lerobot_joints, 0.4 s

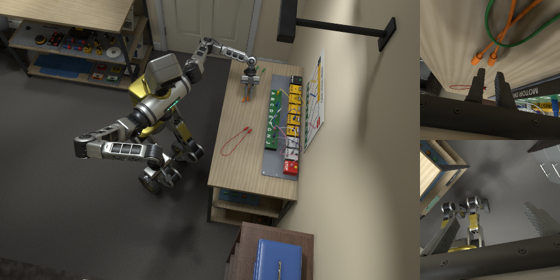R joints -7 126 31 107 -49 96 -148, 339 -318 335, 0 0 -100, 0 -100 0, 110. L joints 116 122 -122 96 -64 74 98, 266 497 44, 39 -51 -77, 80 61 0, 18. Torso joints 325. Base. Camera 836 -627 1634, -30 39 -87, 77 64 3
{"right_j1.pos": -7.1, "right_j2.pos": 126.0, "right_j3.pos": 30.6, "right_j4.pos": 107.4, "right_j5.pos": -49.3, "right_j6.pos": 96.5, "right_j7.pos": -147.9, "right_grip.pos": 100, "left_j1.pos": 115.8, "left_j2.pos": 121.8, "left_j3.pos": -121.7, "left_j4.pos": 96.1, "left_j5.pos": -64.2, "left_j6.pos": 73.9, "left_j7.pos": 97.8, "left_grip.pos": 16, "t1.pos": 324.7, "forward.pos": 0.0, "left.pos": 0.0, "turn_left.pos": 0.0}

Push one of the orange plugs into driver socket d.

{"right_j1.pos": -7.1, "right_j2.pos": 126.0, "right_j3.pos": 30.6, "right_j4.pos": 107.5, "right_j5.pos": -49.3, "right_j6.pos": 96.4, "right_j7.pos": -147.9, "right_grip.pos": 100, "left_j1.pos": 118.1, "left_j2.pos": 121.2, "left_j3.pos": -127.9, "left_j4.pos": 93.6, "left_j5.pos": -64.3, "left_j6.pos": 70.6, "left_j7.pos": 94.6, "left_grip.pos": 16, "t1.pos": 325.0, "forward.pos": 0.0, "left.pos": 0.0, "turn_left.pos": 0.0}
